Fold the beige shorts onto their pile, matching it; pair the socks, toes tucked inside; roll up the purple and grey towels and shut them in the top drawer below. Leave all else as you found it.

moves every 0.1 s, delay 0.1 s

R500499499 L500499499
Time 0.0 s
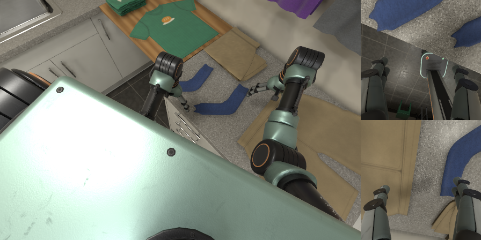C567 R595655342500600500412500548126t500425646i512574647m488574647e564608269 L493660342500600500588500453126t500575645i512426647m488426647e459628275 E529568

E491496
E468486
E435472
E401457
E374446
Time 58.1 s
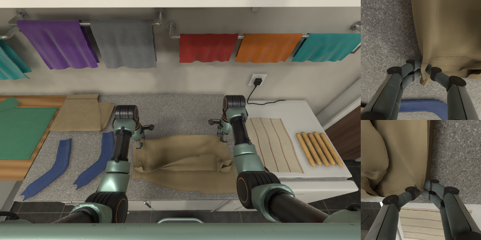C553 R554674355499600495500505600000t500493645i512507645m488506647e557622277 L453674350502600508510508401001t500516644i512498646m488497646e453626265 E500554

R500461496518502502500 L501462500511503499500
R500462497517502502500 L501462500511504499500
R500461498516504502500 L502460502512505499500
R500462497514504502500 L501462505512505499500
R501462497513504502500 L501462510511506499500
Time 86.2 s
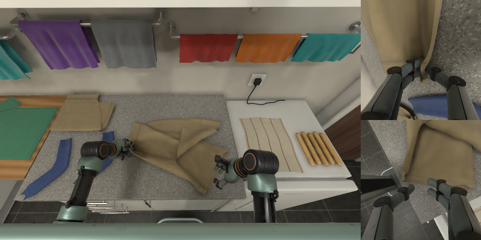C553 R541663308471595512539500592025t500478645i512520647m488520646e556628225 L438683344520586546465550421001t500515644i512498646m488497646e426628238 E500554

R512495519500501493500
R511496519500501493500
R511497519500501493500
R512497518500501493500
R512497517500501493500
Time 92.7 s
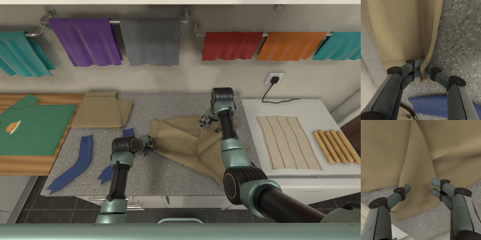C553 R539670367498600503411497546040t500471645i512528647m488528646e547615286 L464683348521587546464550421001t500515644i512498646m488497646e454630242 E500554

R495504509499482499500
R495504508499483499500
R496503506499486499500
R497502504499491499500
R498501501500495500500
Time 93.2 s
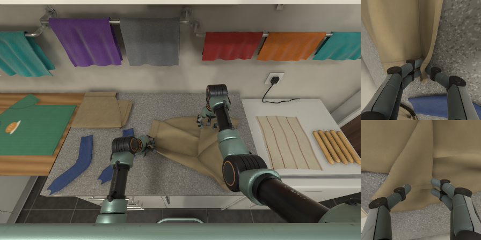C553 R537673371500600500402500519040t500471645i512528647m488528646e547611292 L464683348521587546464550421001t500515644i512498646m488497646e454630242 E500554

R499499500
hold
hold
R501502499
R501506500
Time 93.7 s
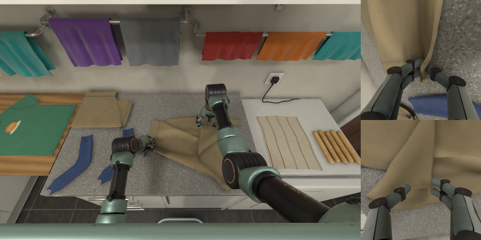C553 R537674372500600500401500517040t500471645i512528647m488528646e547611293 L464683348521587546464550421001t500515644i512498646m488497646e454630242 E500554

R502509501500499500500
R502511502
R502512503500498500500
R501512503
R501512502
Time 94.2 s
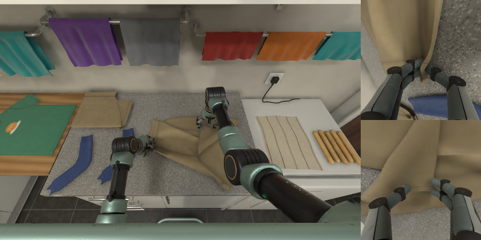C553 R537680373500600499401500514040t500471645i512528647m488528646e548609295 L464683348521587546464550421001t500515644i512498646m488497646e454630242 E500554

R501512500501499500500
R501509499
R500506499
R500503499
hold
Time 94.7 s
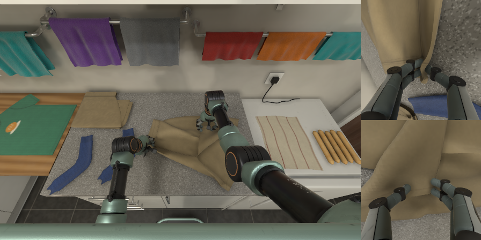C553 R538684374500600500401500513040t500471645i512528647m488528646e549608297 L464683348521587546464550421001t500515644i512498646m488497646e454630242 E500554

hold
R501500498t500505500i500495500m500495500
R503500498
R504501498t500505500i500495500
R503501498t500505500i500495500m500495500
R503500497t500505500i500495500m500495500
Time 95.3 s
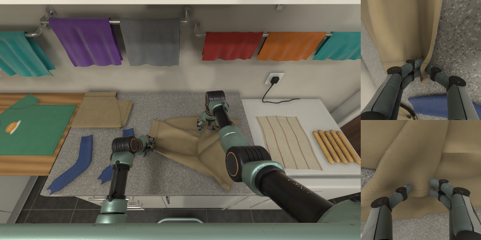C553 R539684374500600500401500514031t500476645i512524647m488524646e549608297 L464683348521587546464550421001t500515644i512498646m488497646e454630242 E500554

R504500497t500505500i500495500m500495500
R504501498t500505500i500494500m500495500
R503501498t500505500i500494500m500495500
R503500498t500505500i500494500m500495500
R504501498t500505500i500494499m500495500
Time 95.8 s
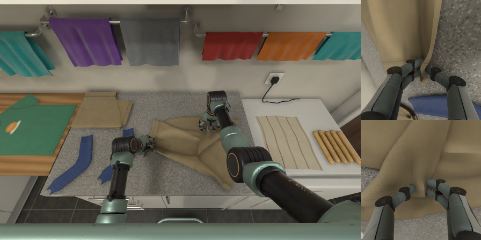C553 R540684374500600501401500514018t500483645i512518647m488517647e550609296 L464683348521587546464550421001t500515644i512498646m488497646e454630242 E500554

R504501498t500505500i500493499m500495500
R504501497t500505500m500495500
R504501497t500505500i500494500m500494500
R504501498t500505500i500494500m500494500
R503501498t500506499i500498499m500494499
